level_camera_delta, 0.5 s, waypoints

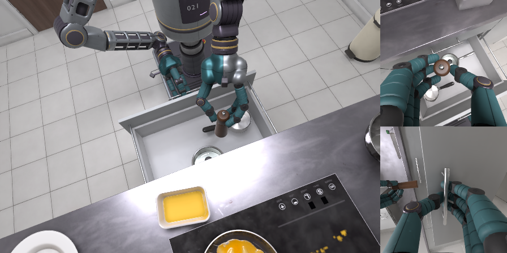R -127 1019 574, 40 21 -89, -9 98 19, 0, tips 0 -6 228, 37 4 232, 0 15 236, -37 8 233. L 49 755 332, -3 81 -59, -100 1 6, 39, tips 0 30 231, 37 -25 233, 0 -37 235, -37 -21 232. Camera 1223, -9 93 36, 100 9 0

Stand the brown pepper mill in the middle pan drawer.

R500500504500500500500t500517491i500492497m500481492r500489495 L503503500500500501485t500487496i500505498m500521494r500501500
